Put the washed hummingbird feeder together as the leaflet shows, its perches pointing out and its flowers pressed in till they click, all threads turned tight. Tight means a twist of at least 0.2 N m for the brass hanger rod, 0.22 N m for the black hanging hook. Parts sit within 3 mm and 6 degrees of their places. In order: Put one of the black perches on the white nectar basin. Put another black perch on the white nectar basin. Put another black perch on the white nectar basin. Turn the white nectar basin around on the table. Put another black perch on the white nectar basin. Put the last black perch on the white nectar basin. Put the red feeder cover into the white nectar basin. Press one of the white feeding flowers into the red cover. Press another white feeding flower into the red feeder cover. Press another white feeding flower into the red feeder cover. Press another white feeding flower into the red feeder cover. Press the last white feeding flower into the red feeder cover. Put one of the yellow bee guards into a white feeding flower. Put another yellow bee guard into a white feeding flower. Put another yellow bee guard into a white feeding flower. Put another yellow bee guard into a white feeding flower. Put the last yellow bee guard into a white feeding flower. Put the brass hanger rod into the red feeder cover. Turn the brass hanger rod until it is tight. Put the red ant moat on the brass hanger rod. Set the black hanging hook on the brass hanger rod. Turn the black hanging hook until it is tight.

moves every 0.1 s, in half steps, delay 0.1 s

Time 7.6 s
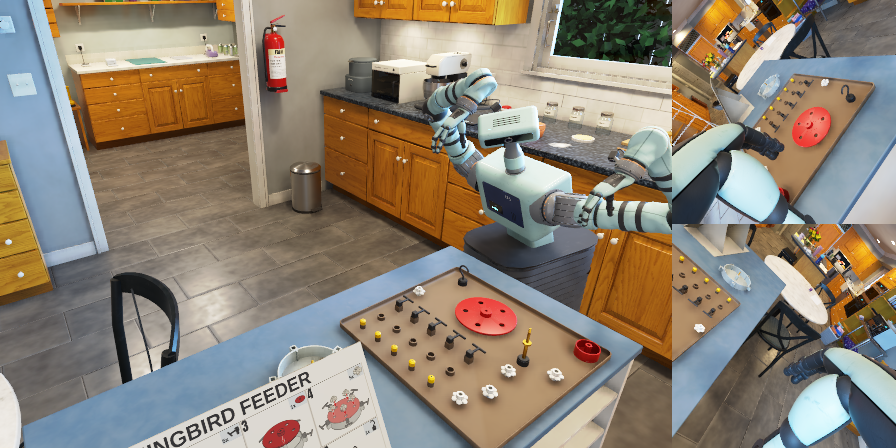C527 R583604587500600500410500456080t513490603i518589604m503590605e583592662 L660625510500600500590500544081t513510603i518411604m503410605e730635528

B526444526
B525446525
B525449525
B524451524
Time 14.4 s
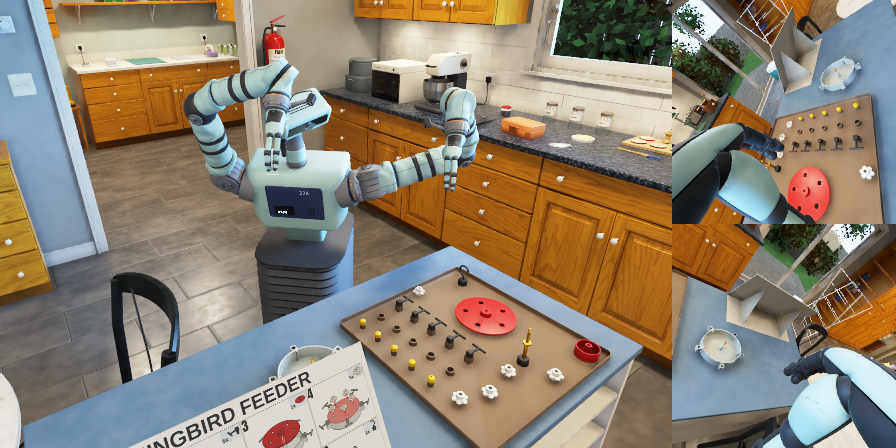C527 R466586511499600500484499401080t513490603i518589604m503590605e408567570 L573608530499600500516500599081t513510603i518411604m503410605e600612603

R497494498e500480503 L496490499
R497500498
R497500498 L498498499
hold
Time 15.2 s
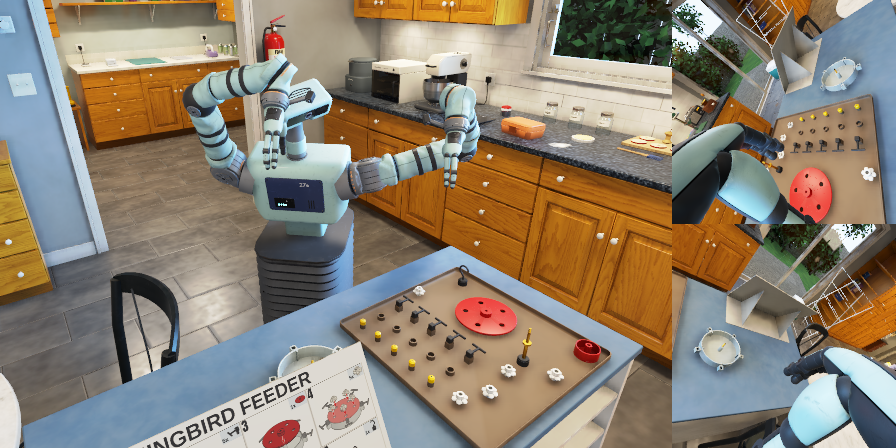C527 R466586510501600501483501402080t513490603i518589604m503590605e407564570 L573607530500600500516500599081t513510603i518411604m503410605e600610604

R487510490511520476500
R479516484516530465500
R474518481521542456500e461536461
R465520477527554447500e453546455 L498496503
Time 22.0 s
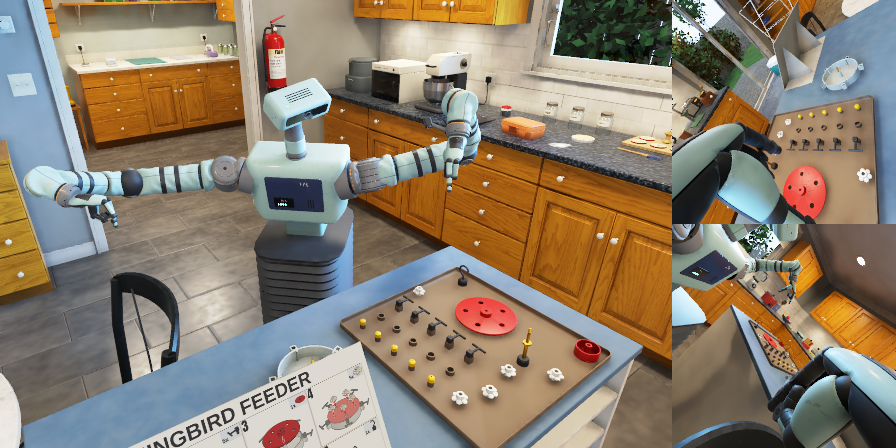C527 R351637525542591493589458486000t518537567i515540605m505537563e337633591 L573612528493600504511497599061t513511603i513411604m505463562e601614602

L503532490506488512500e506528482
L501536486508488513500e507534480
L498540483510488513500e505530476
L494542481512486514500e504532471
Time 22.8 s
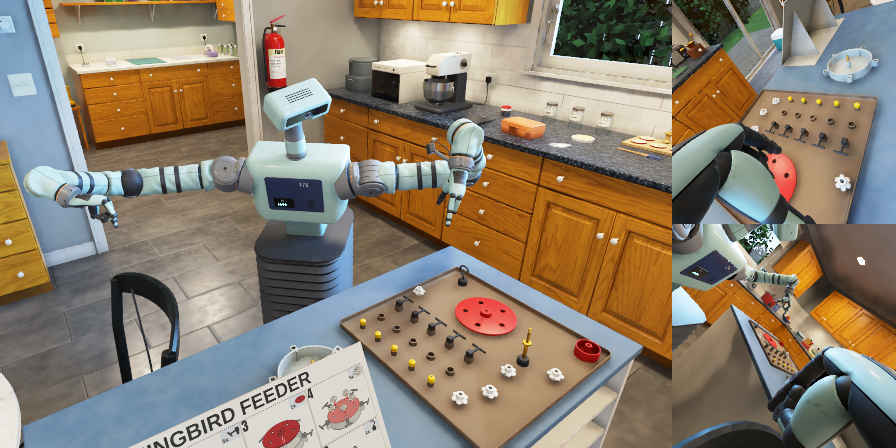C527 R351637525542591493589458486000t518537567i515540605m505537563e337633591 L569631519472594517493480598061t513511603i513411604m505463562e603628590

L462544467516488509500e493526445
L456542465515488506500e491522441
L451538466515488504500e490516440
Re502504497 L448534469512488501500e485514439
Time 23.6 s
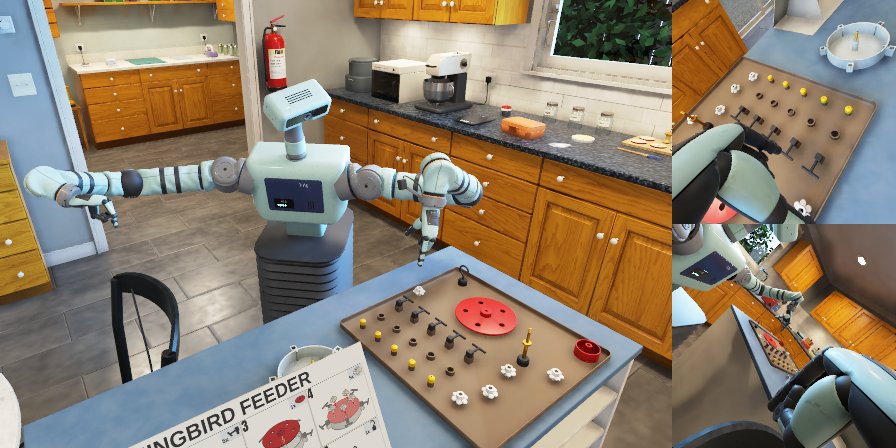C527 R351637525542591493590458486000t518537567i515540605m505537563e337633591 L547647503466589530475460588061t513511603i513411604m505463562e597632564

R502496504 L452508477502486487500e475480449
L459504482501484486500
L464498481499484484500e472470454
L472496481495482484500e473470460
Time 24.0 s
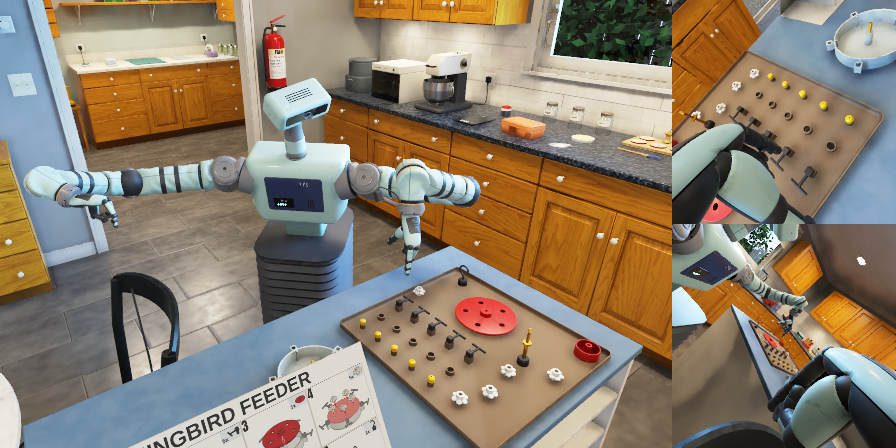C527 R351637525542591493590458486000t518537567i515540605m505537563e337633591 L538649498474592529460462584061t513511603i513411604m505463562e591626554

L478494483492482484500e477464470
L482490487492482484500e479462474
Re501498496 L490484490490482483500e478462479
L496484492489482484500e479464484
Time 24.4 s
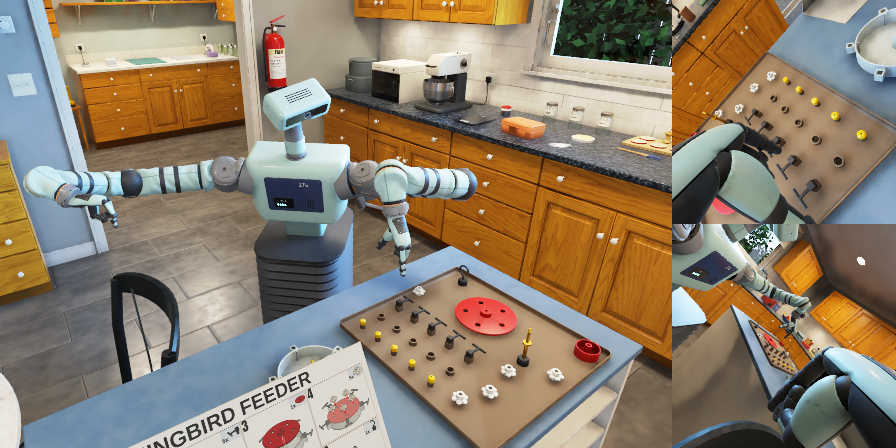C527 R351637525542591493589458486000t518537567i515540605m505537563e337633591 L534647494483596521444474579061t513511603i513411604m505463562e586617548

L502484491488482486500e481466488
L504482491488482486500e483464492
L508482493490484487500e483468492
L510482497488484489500e487470498
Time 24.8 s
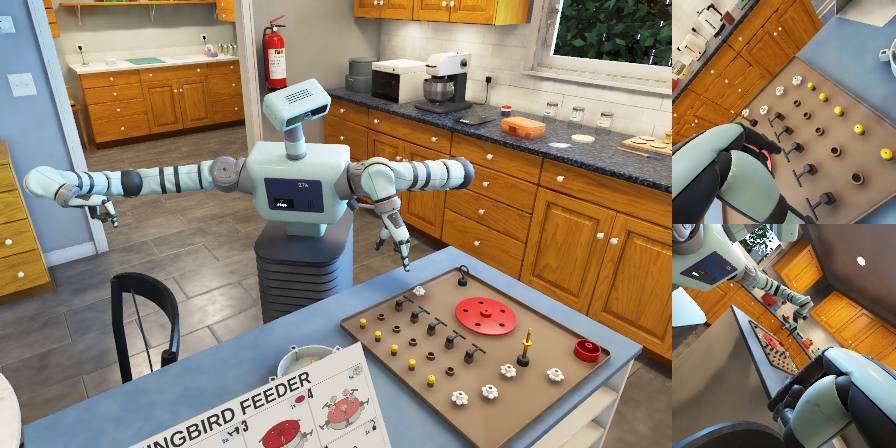C527 R351637525542591493589458486000t518537567i515540605m505537563e337633591 L535644491492599511432487572061t513511603i513411604m505463562e583609547

L511482498488486489500e490474500
L511484498490488493500e490478500
L510486497492490494500e494484501
L508486499494492495500e496490499
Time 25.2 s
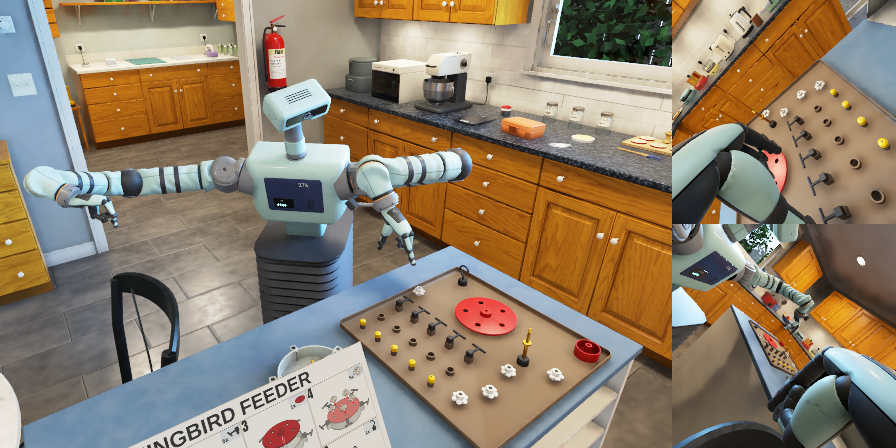C527 R351637525542591493589458486000t518537567i515540605m505537563e337633591 L537641490498600502424497565061t513511603i513411604m505463562e582604548

L506490502495494496500e494490498
L506492502497496498500
hold
hold
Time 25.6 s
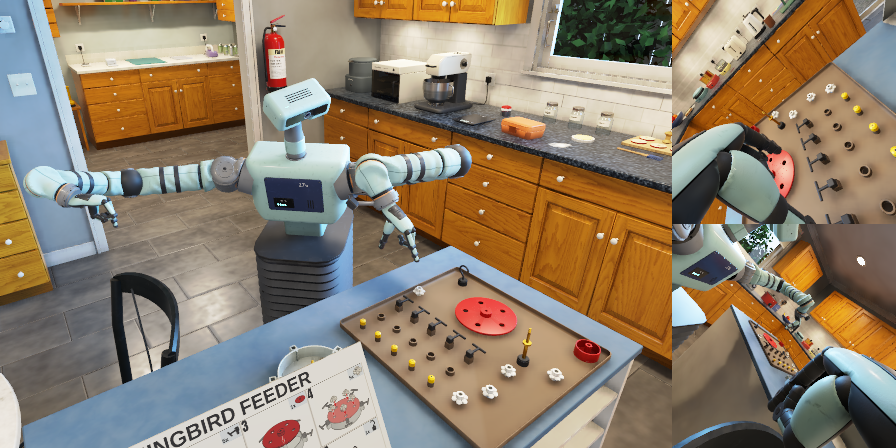C527 R351637525542591493589458486000t518537567i515540605m505537563e337633591 L538640490500600500422499563061t513511603i513411604m505463562e581602549

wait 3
L502496504
L502494504
hold
hold
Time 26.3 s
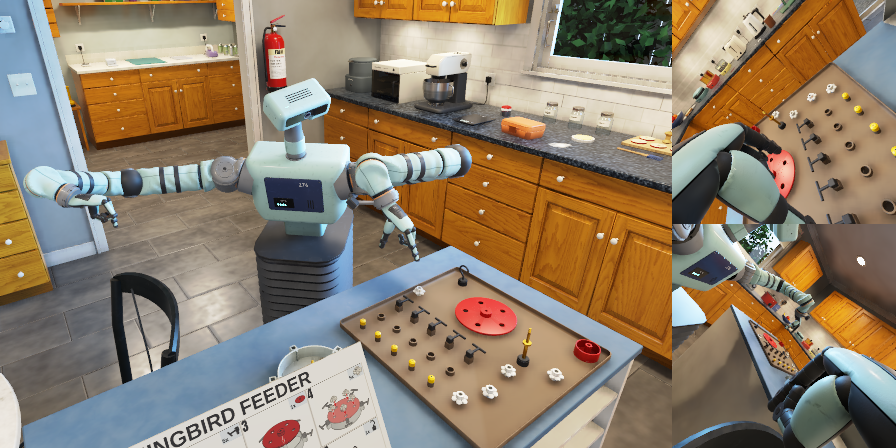C527 R351637525542591493589458486000t518537567i515540605m505537563e337633591 L538639490500600500423499563061t513511603i513411604m505463562e581602549

hold
L528510483498506499500t500495501i500505501
L551524465498514499500t500489501i500510501
L552552467500518500500t500488501i500513501
L542580474500520500500t500487500i500513500
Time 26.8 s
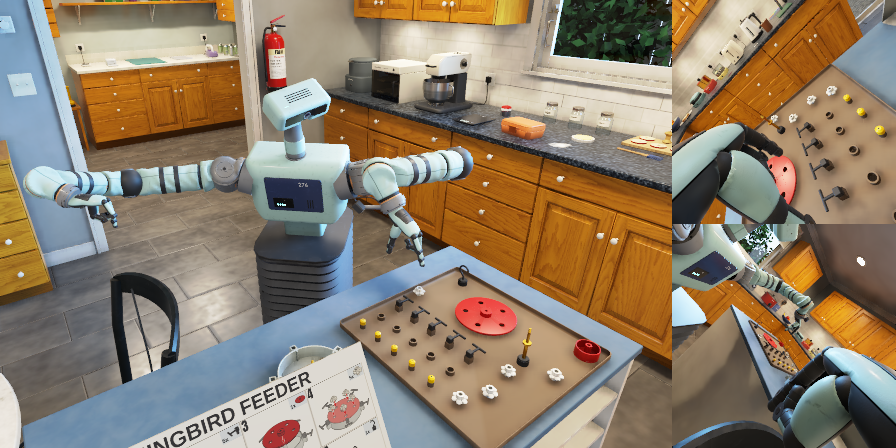C527 R351637525542591493589457486000t518537567i515540605m505537563e337633591 L545644485500600500427500568049t513503605i513419605m505463562e585607551

L528594483498522499500t500488500i500513500
L516594492497522500500t500488500i500513500
L508584499497518500500t500488500i500512500
L504568501499516502500t500490500i500505500
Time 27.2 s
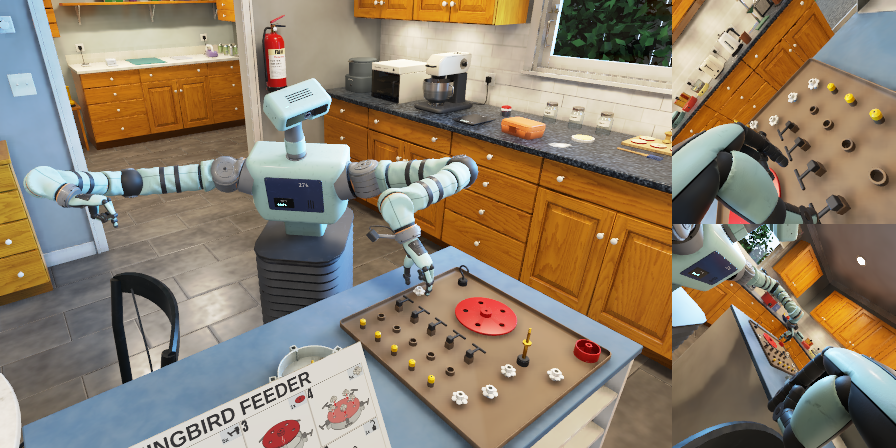C527 R351637525542591493589458486000t518537567i515540605m505537563e337633591 L550664481501600500438500579027t513489605i513435605m505463562e589613554

L502538501t500492500i500505500
Lt500498499i500506499
Lt501486496i502519495m500500498
Lt500498500i500502500m501500500
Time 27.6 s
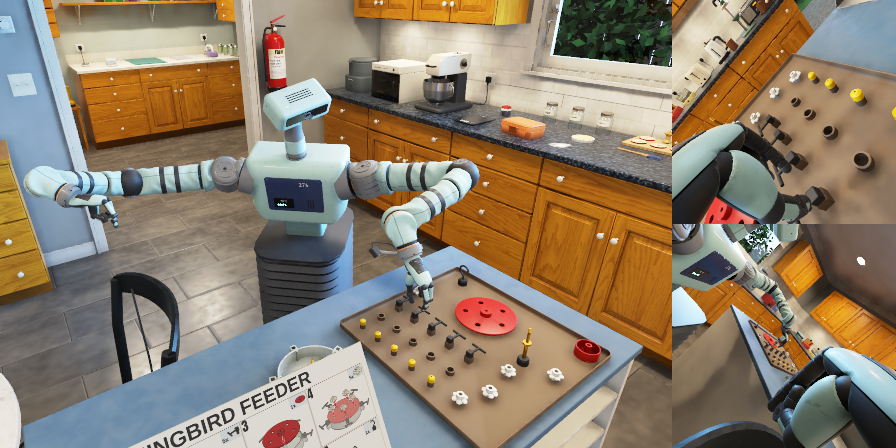C527 R351637525542591493589458486000t518537567i515540605m505537563e337633591 L550672481500600500443500582014t513480604i513443605m505463562e589615554

L500500503t501486497i501511497m500500499
L501514506t499505502i498491503m500500501
L501528506
L501532506i499491502
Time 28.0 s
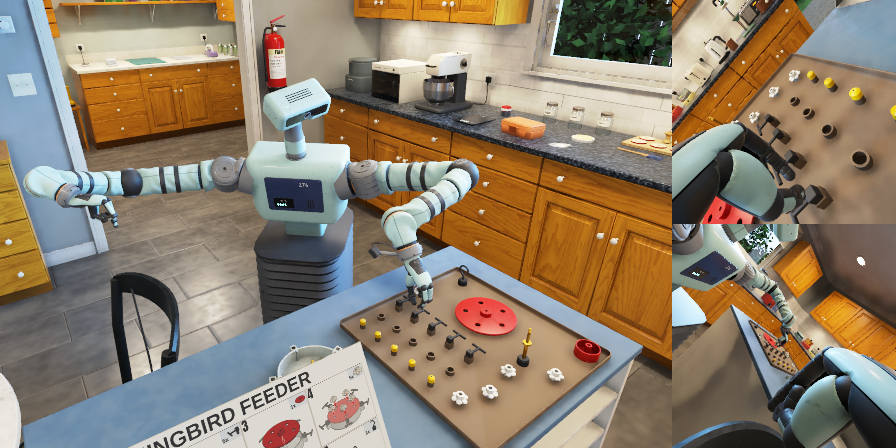C527 R351637525542591493589458486000t518537567i515540605m505537563e337633591 L550674482500600500443500582005t513473604i513448605m505463562e589616554

L502526504
L500514503
hold
hold
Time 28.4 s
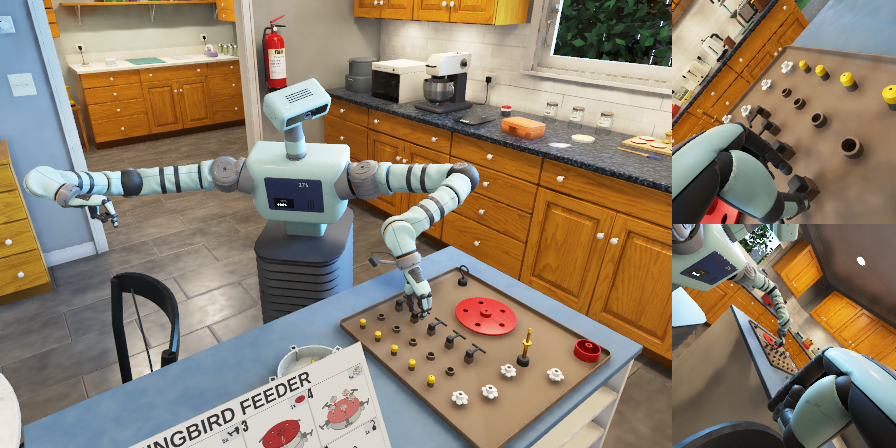C527 R351637525542591493589458486000t518537567i515540605m505537563e337633591 L550679482500600500443500582013t512479605i513442606m505463562e589617553

hold
Lt500493500i500506500
hold
Lt500493500i500506500
Lt500494500i500506500
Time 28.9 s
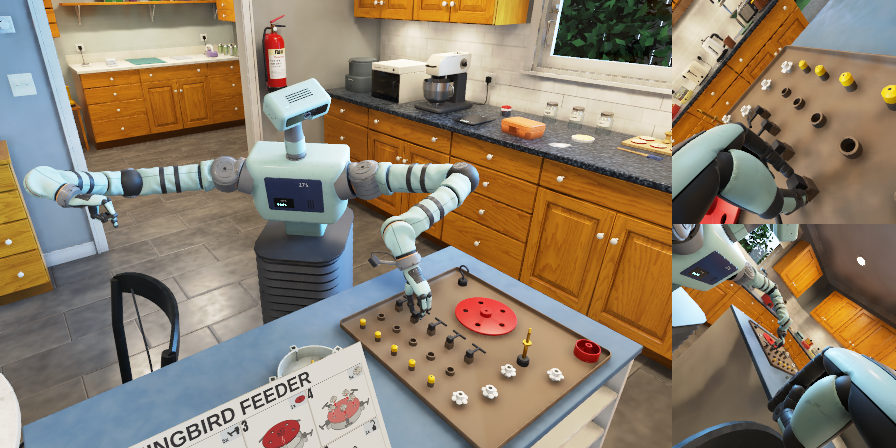C527 R351637525542591493589458486000t518537567i515540605m505537563e337633591 L550679482500600500443500582005t512474605i513448606m505463562e589617553

Lt500499500i500506500
Lt500500499i501507500
Lt501494498i501504498
Lt501488497i501507497m500500498
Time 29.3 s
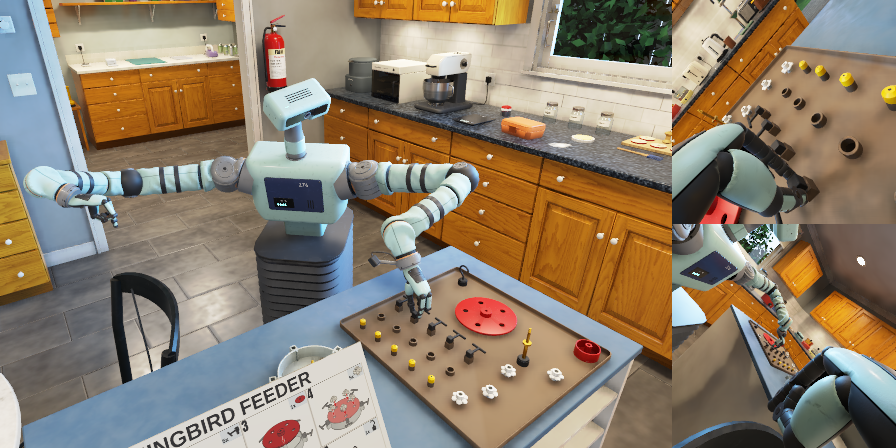C527 R351637525542591493589458486000t518537567i515540605m505537563e337633591 L550679482500600500443500582004t512474605i513452607m505463562e589617553

Lt501485496i501508496m500500497
Lt501487497
Li502509497m500500497
Li502510497
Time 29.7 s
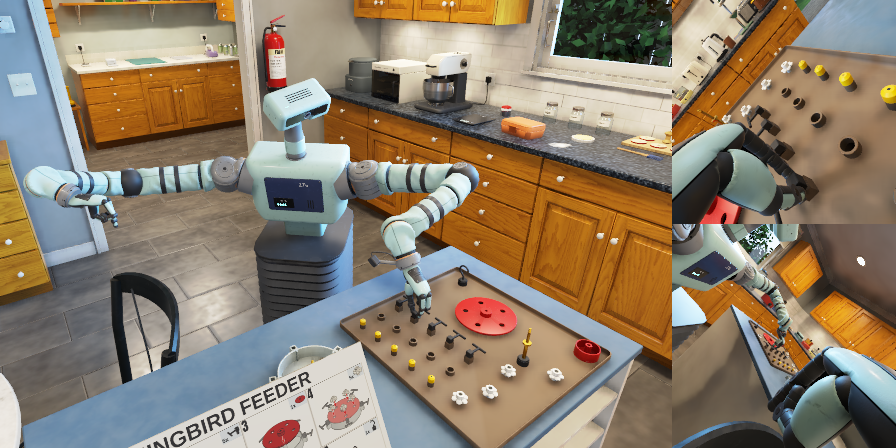C527 R351637525542591493589458486000t518537567i515540605m505537563e337633591 L550679482500600500443500582002t513472605i513451606m505463559e589617553

Lm500500497
hold
hold
L503482500m500500498
L500466500
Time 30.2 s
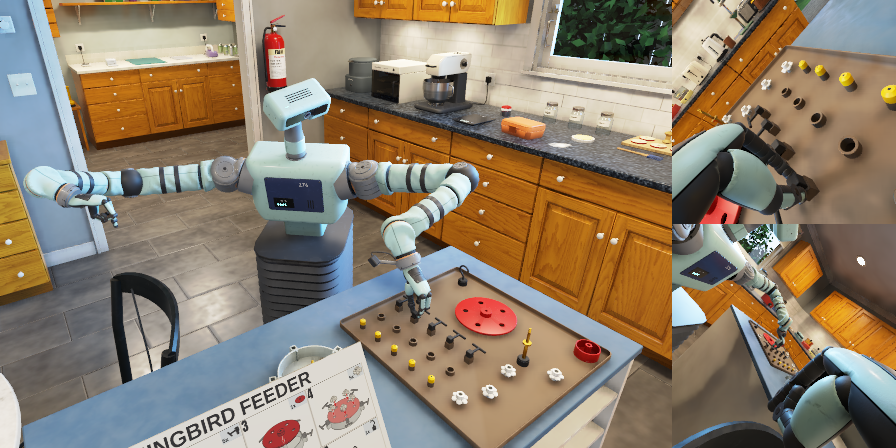C527 R351637525542591493589458486000t518537567i515540605m505537563e337633591 L550679482500600500443500582002t512472605i514451606m505463556e589617553

L491458496498496499500
L478458486500492500500m500500498
L451464469500490500500e459496445
L425472454500486500500
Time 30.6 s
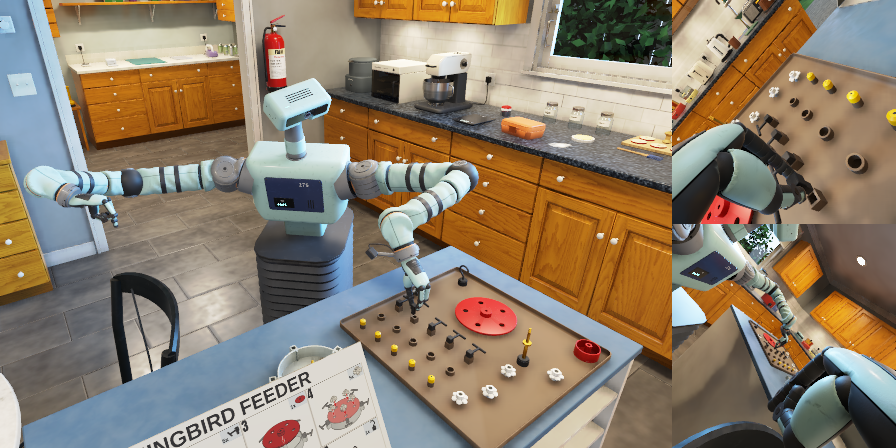C527 R351637525542591493589458486000t518537567i515540605m505537563e337633591 L547670480500600500439500579002t512471605i514451606m505463554e585615548

L411478446500484500500
L409484445498484499500
L408490446498484499500
L408494446500484500500
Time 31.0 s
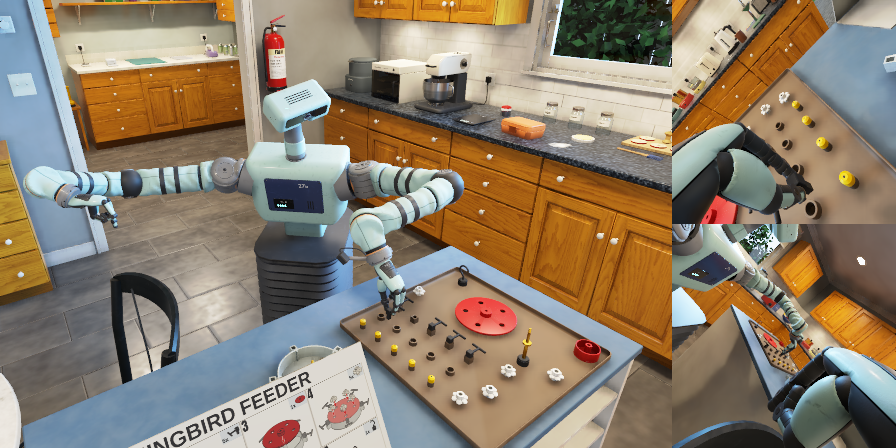C527 R351637525542591493589458486000t518537567i515540605m505537563e337633591 L527667467500600500430500571002t512471605i514451606m505463553e566616529

L411498446500484500500
L413504446497484500500
L425512454497486500500
L443516465497490500500
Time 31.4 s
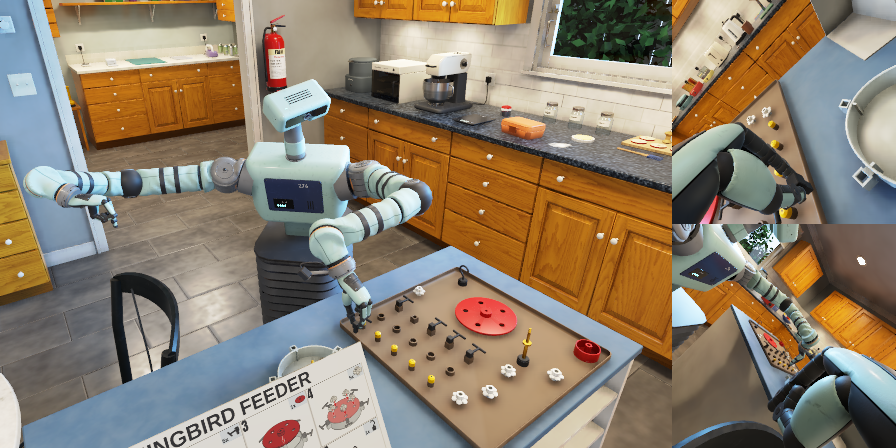C527 R351637525542591493589458486000t518537567i515540605m505537563e337633591 L505668453501600501421500561002t512471605i514451606m505463553e542618518

L472510484t503489496m500499499
L494504498
hold
hold
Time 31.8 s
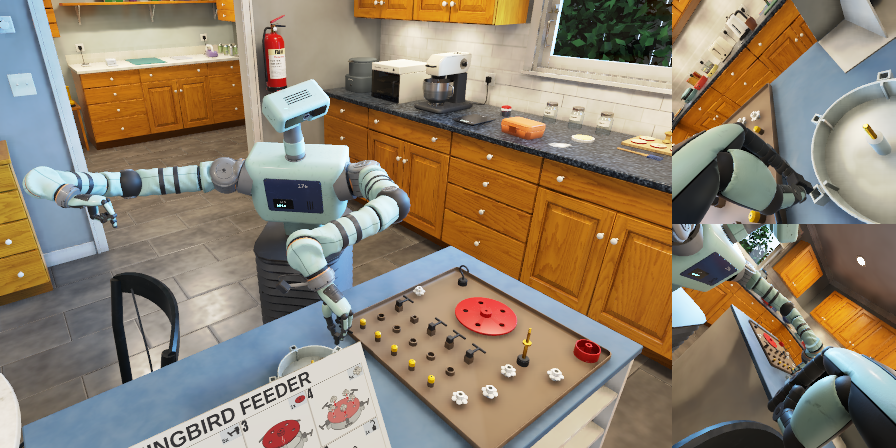C527 R351637525542591493589458486000t518537567i515540605m505537563e337633591 L501670451501600500420500560002t513471605i514451606m505462553e537620517

hold
hold
L503498502
L503502502
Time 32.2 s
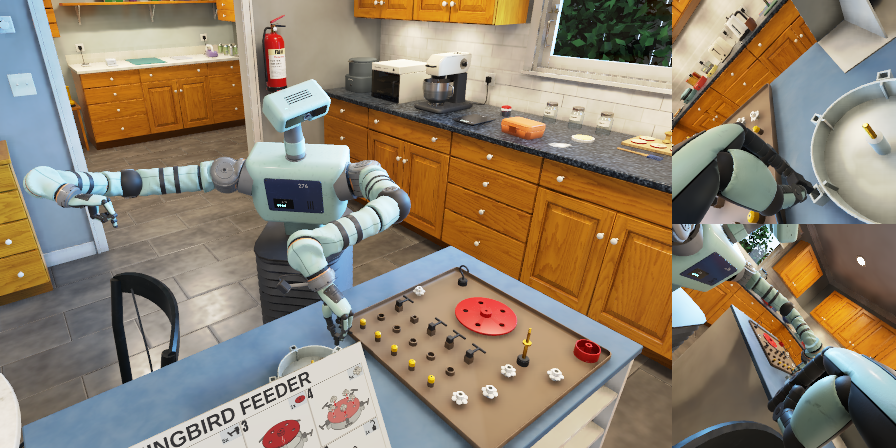C527 R351637525542591493589457486000t518537567i515540605m505537563e337633591 L501670451501600500420501560002t514471605i514451606m505462552e537620517

L502504504501500498500
L502506504501502496500
L502506504
L503504502501500498500t501490497
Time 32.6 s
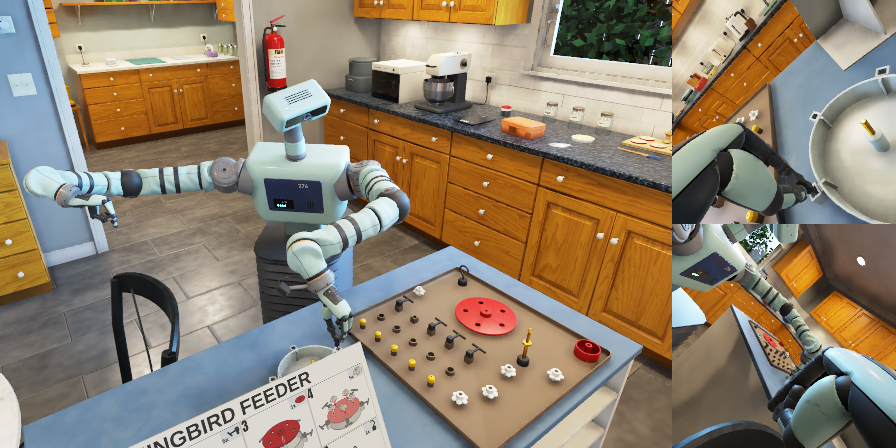C527 R351637525542591493589458486000t518537567i515540605m505537563e337633591 L501671451503600500420502560002t514471605i514451606m505462552e536621517

L503504502
L502504504
L502504501
L502504501
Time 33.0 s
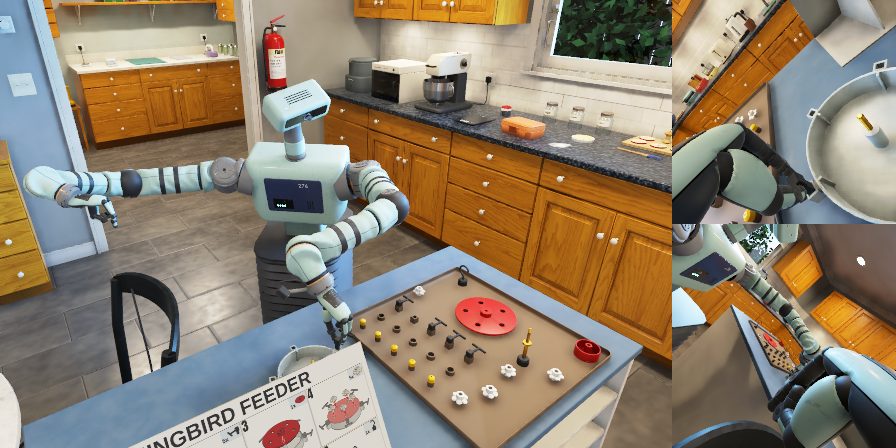C527 R351637525542591493589458486000t518537567i515540605m505537563e337633591 L501673451503600501420502560002t514471605i514451606m505462552e536622517

L502504504
L502506504
L503506502
L502506501
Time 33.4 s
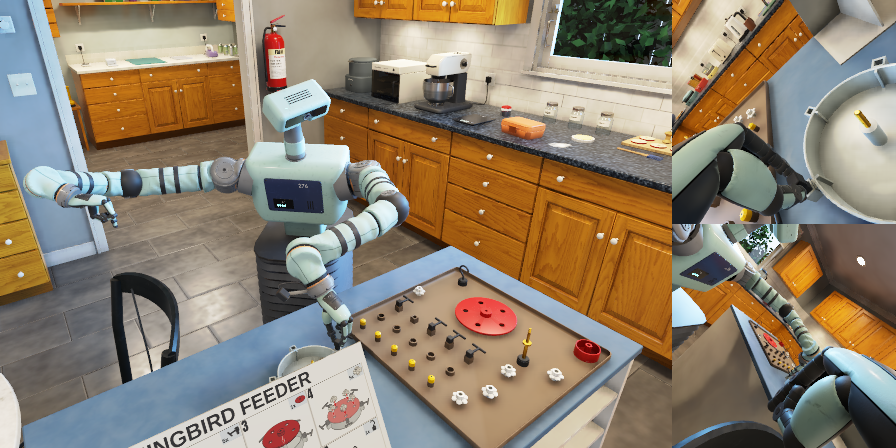C527 R351637525542591493589458486000t518537567i515540605m505537563e337633591 L501675451503600501420502560002t513471605i514451606m505462552e536622517

L502508501
L502508504
L502506504
hold
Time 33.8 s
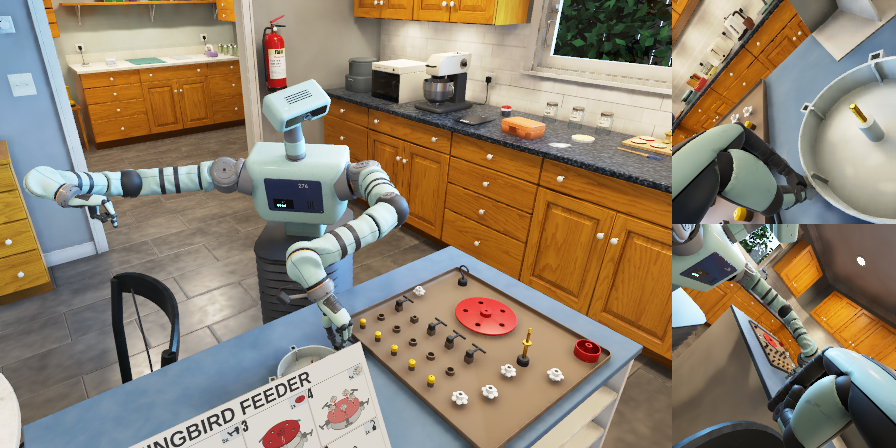C527 R351637525542591493589458486000t518537567i515540605m505537563e337633591 L501677451503600501420502560002t513471605i514451606m505462552e536624516

L502502501500502500500
hold
L503500502
hold
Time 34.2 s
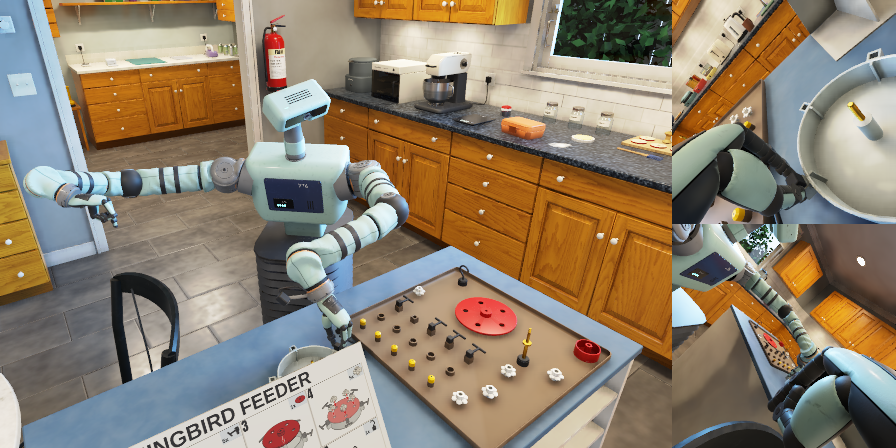C527 R351637525542591493589458486000t518537567i515540605m505537563e337633591 L501677451503600501421502561002t513471605i514451606m505462552e536624516

hold
Lt500495499i500505498
L503498502t500499500i500500501
Lt500501500i500499500
L503494502t500501500i500499500
L503482502t500502500i500498499
L504468505t500503499i500497499
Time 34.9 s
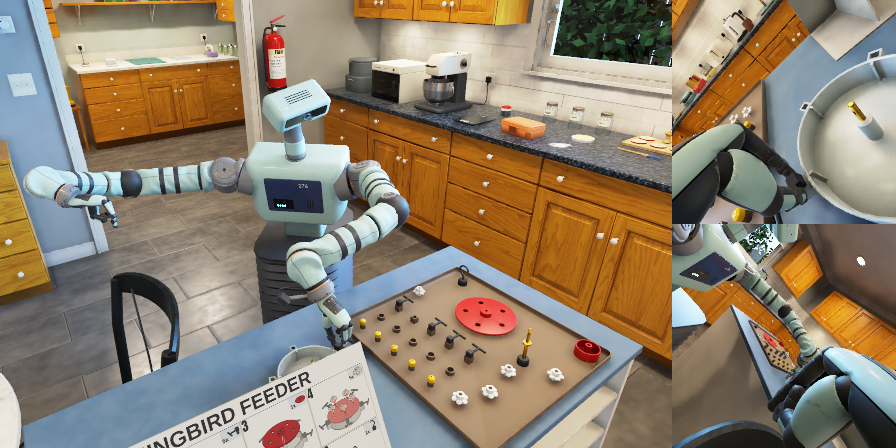C527 R351637525542591493589458486000t518537567i515540605m505537563e337633591 L501676451503600501421502561005t513473605i514449606m505462552e536623517

L514466518500502500500t500507499i500492499m500501504
L532470534500506500500t500505500i499493500
L553476552499512502500i499496500m500501507
L569484569500514503500t500501500m500501506
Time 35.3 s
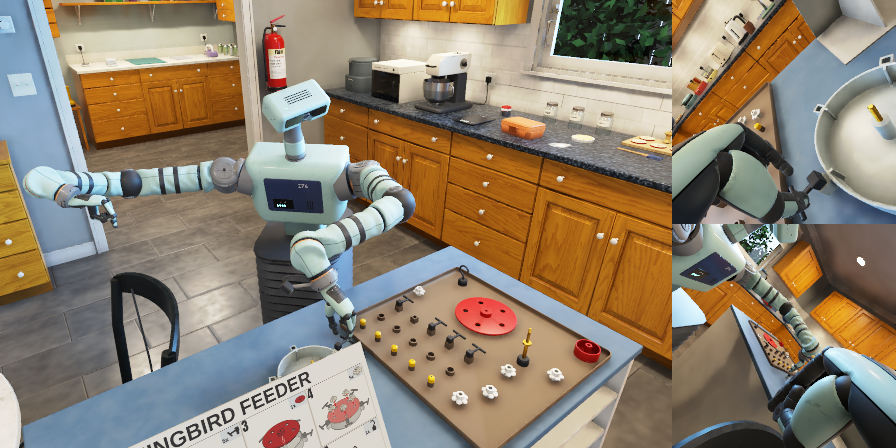C527 R351637525542590493589457486000t518537567i515540605m505537563e337633591 L506670456503600500423502564014t513479605i513442606m505463556e548618520

L577490577502514501500m500500505
L576494579502514501500m500500502
L576496579503514502500m500499502
L577498577503514502500m500500501
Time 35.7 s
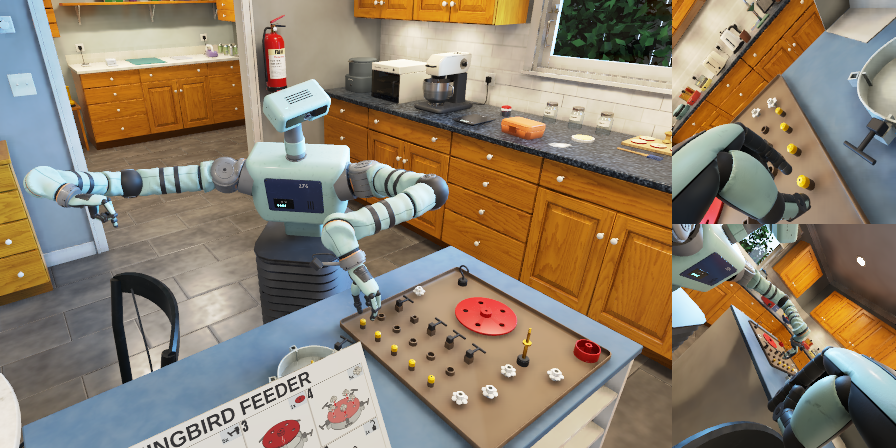C527 R351637525542590493589457486000t518537567i515540605m505537563e337633591 L522669473502600499431502572014t513479604i513442606m505464561e570615532

L575502576502516501500
L574504575502514501500
L564510565502512501500
L549514551503510500500
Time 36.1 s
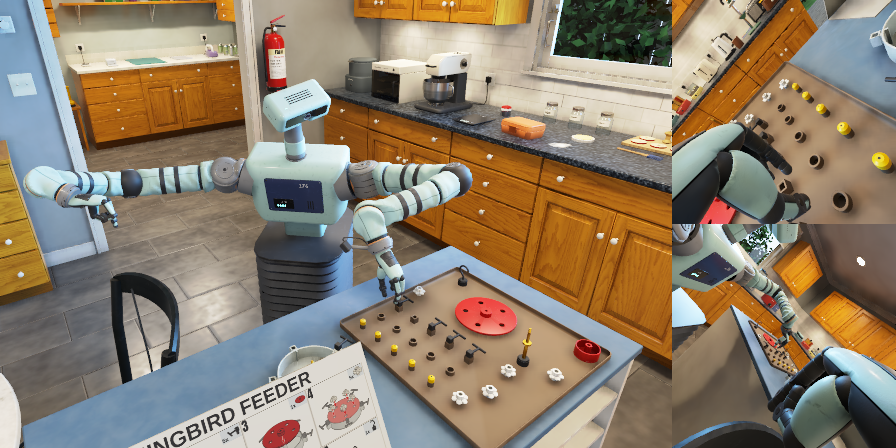C527 R351637525542590493589457486000t518537567i515540605m505537563e337633591 L537669489500600499439501579014t513479604i513442606m505464562e587613551

L527510530503506500500
hold
hold
hold
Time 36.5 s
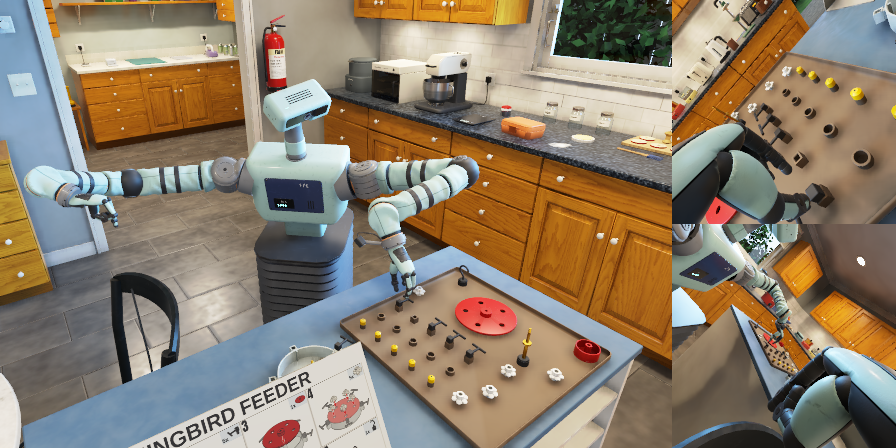C527 R351637525542591493589458486000t518537567i515540605m505537563e337633591 L542672494500600500442500582014t513479604i513442606m505464562e589613555

L503514502
L503530502
L502532501
L500526503
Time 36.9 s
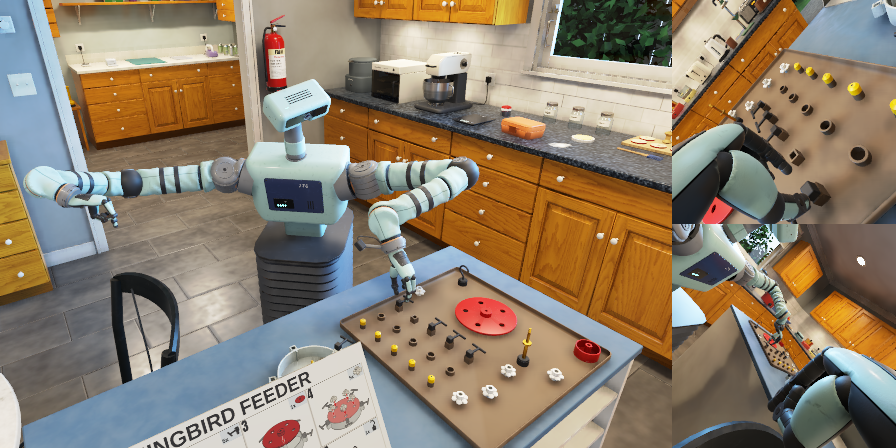C527 R351637525542591493589458486000t518537567i515540605m505537563e337633591 L542676494500600500442500582014t513479604i513442606m505464562e589615554

L500514503
hold
hold
Lt500497500i500504500
Lt500495500i500506500
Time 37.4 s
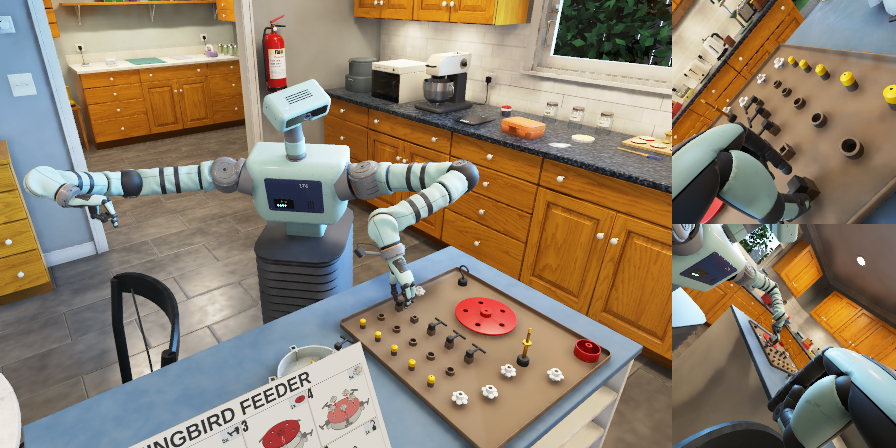C527 R351637525542591493589458486000t518537567i515540605m505537563e337633591 L542679494500600500442500582014t513479604i513442606m505464562e589615554

Li500506500
Lt500496500i501506500
Lt500496500i501506500
Lt500501500i501506500
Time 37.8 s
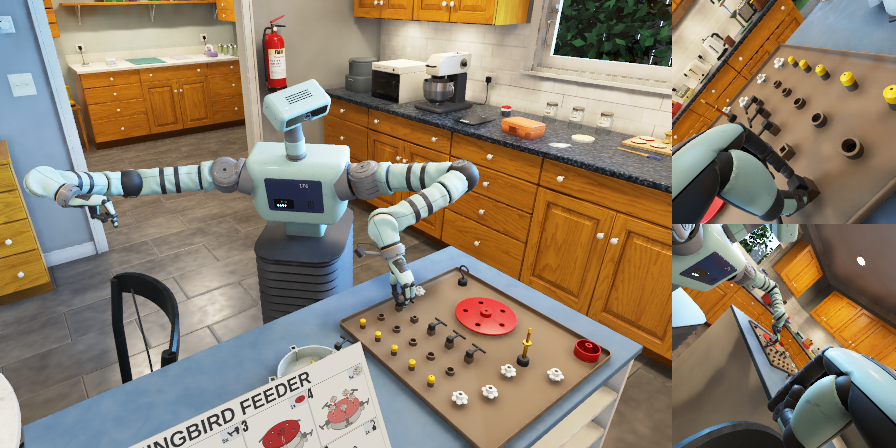C527 R351637525542591493589458486000t518537567i515540605m505537563e337633591 L542679494500600500442500582006t513475605i513449606m505464562e589615554

Lt500501500i501506500
Lt500497499i500503499
Lt501491498i501506497m500500499
Lt501487497i501508496m500500497
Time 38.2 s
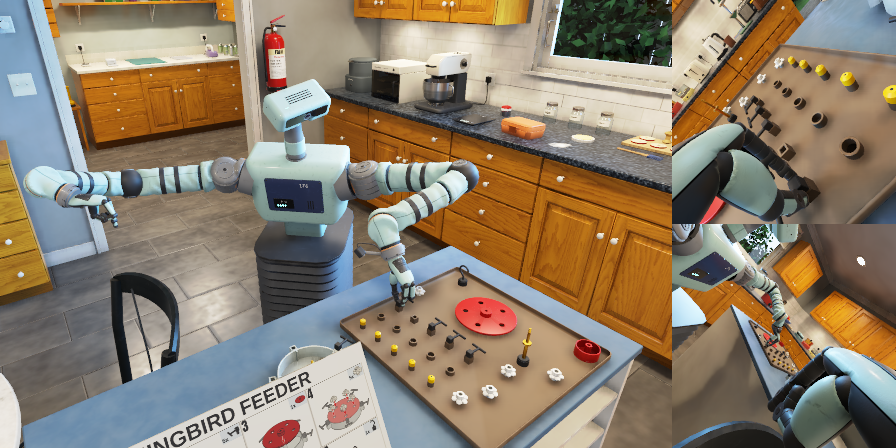C527 R351637525542591493589458486000t518537567i515540605m505537563e337633591 L542679494500600500442500582005t513476605i514453606m505464562e589615554

hold
Lm500500497
Lt500491497m500500497
hold
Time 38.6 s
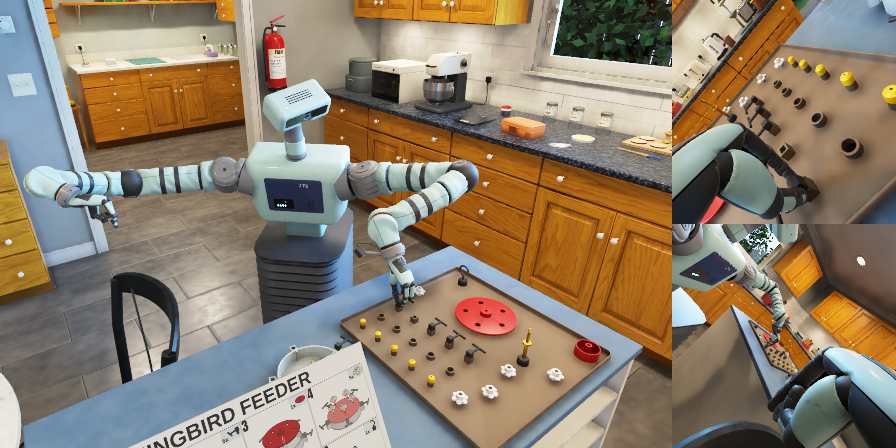C527 R351637525542591493589458486000t518537567i515540605m505537563e337633591 L542679494500600500442500582003t513473605i513453605m505464559e589615554

hold
L502482501m500500497
L502468501
L502462501500510500500
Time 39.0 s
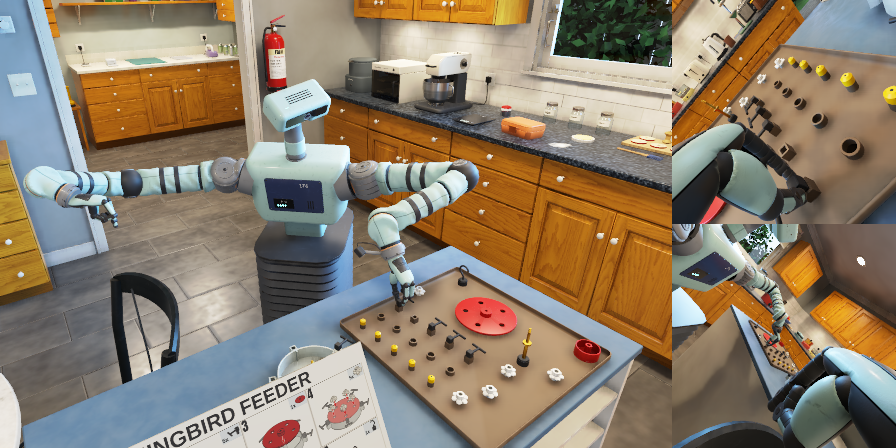C527 R351637525542591493589458486000t518537567i515540605m505537563e337633591 L542677494500600500442500582003t512474604i513453605m505463556e589614554

L500464500500522500500t502490498m500499498
L495466496499532502500
L490468493499536502500
L488472489500536500500
